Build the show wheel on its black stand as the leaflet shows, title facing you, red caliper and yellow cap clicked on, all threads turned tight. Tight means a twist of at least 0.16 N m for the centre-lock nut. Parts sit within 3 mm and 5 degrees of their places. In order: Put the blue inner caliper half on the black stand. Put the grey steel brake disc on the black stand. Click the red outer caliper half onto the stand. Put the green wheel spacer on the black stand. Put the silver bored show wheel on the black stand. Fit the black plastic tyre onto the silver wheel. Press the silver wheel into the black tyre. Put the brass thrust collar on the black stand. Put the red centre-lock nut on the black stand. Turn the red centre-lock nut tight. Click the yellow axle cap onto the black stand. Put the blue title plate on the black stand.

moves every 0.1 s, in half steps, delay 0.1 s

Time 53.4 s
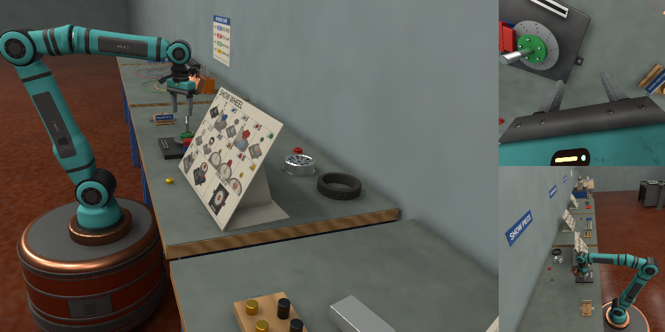C524 R437607620500600500418500557068

R578446451492484506540
R602452437490478507519
R617462426487474506500
R623472420485472506500
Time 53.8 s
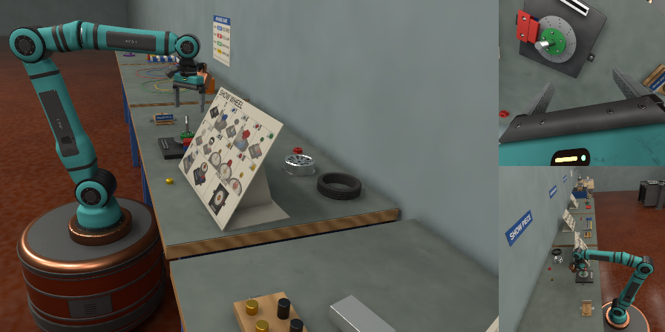C524 R446600614498600497414500551110

R624480419485472506500
R627486418485472505500
R627490417485472505500
R629494418484472504500
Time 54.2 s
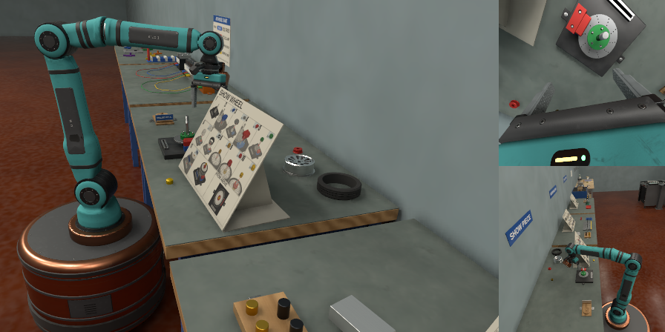C524 R466596601496599490407500537110

R628496418484472503500
R629500418482472503500
R629504418482472503500
R629508417484472502500
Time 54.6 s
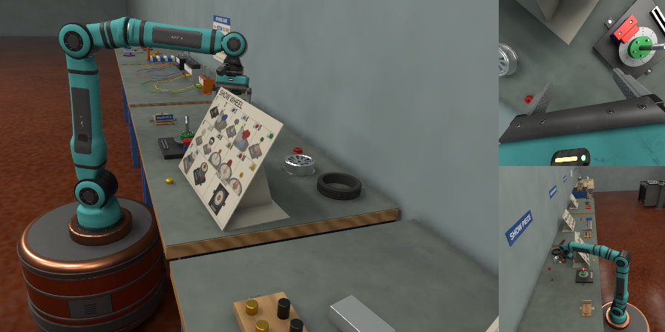C524 R490596587495598480402500520110

R629512417484472501500
R629514418484472500500
R628518418484472500500
R628524419484472497500
